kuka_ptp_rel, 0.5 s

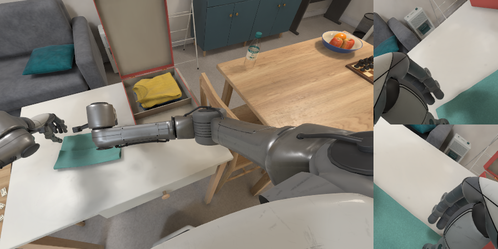R joints 50 9 -67 79 13 -78 83, 669 85 42, 0 5 -100, 100 -7 0, 31, tips 15 27 134, 24 74 136, 7 74 135, -11 74 132. L joints 45 55 -65 96 41 -45 49, 701 268 65, -2 -5 -100, -97 25 1, 30, tips 15 -28 134, 25 -73 135, 6 -74 135, -11 -74 131. Torso joints 773. Base. Head -24 53. Camera 124 -28 682, 54 -25 -80, -41 -91 0

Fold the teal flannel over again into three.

R: PTP_REL {A1 -0.01, A2 -0.39, A3 -0.42, A4 -0.19, A5 -0.56, A6 -2.25, A7 3.49}
R: GRIP(30.8)
L: PTP_REL {A1 0.62, A2 -2.12, A3 -1.67, A4 -3.80, A5 1.67, A6 3.53, A7 -4.88}
L: GRIP(29.5)
